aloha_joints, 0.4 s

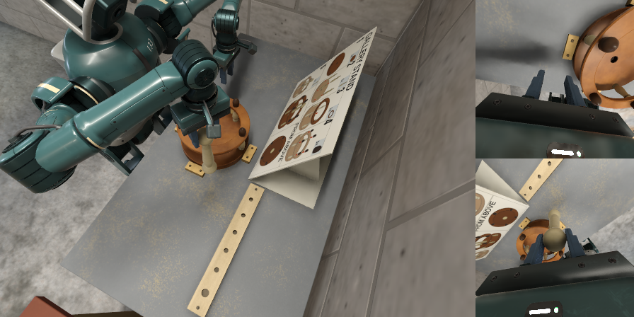R joints 129 33 -98 88 -57 105 -93, 428 -148 316, -1 -1 -100, -50 -87 1, 41. L joints 119 61 -100 136 -69 91 -107, 298 210 151, -1 0 -100, 0 -100 0, 40. Torso joints 420. Base. Camera 637 -426 820, -20 45 -87, 90 44 2
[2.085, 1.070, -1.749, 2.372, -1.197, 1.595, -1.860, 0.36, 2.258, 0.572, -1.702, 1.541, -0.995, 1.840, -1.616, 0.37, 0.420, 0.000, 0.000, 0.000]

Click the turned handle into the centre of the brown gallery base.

[2.085, 1.071, -1.749, 2.373, -1.198, 1.594, -1.861, 0.36, 2.316, 0.372, -1.665, 1.553, -0.872, 1.768, -1.407, 0.28, 0.421, 0.000, 0.000, 0.000]
